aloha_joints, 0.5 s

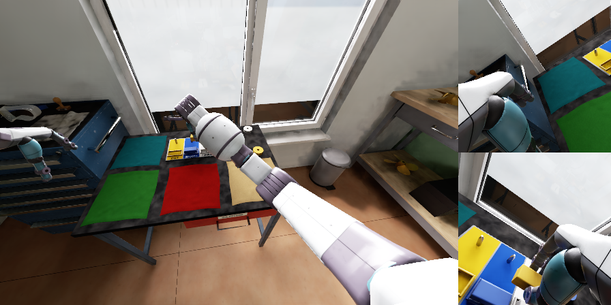R joints 74 4 -41 78 7 -89 41, 879 46 903, -1 -5 -100, 100 -8 0, 25, tips 22 33 153, 29 78 155, 5 78 155. L joints 40 64 2 112 59 -80 19, 659 508 1031, 0 0 -100, -100 0 0, 119, tips 21 13 152, 30 -130 154, 6 -130 154. Torso joints 465. Base. Head -10 45. Camera 204 -14 1426, 70 -12 -71, -17 -99 0
[0.690, 1.125, 0.028, 1.956, 1.033, -1.396, 0.338, 1.00, 0.021, 0.013, 0.152, 0.030, -0.130, 0.154, 0.006, -0.130, 0.154, 1.292, 0.073, -0.716, 1.369, 0.128, -1.553, 0.719, 0.21, 0.022, 0.033, 0.153, 0.029, 0.078, 0.155, 0.005, 0.078, 0.155, 0.465, 0.000, 0.000, 0.000, -0.173, 0.787]

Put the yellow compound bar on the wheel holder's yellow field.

[0.691, 1.125, 0.029, 1.957, 1.034, -1.396, 0.339, 1.00, 0.021, 0.013, 0.152, 0.030, -0.130, 0.154, 0.006, -0.130, 0.154, 1.356, -0.034, -0.843, 1.273, 0.138, -1.552, 0.797, 0.08, 0.022, 0.050, 0.149, 0.029, 0.067, 0.152, 0.006, 0.071, 0.153, 0.464, 0.000, 0.000, 0.000, -0.171, 0.785]
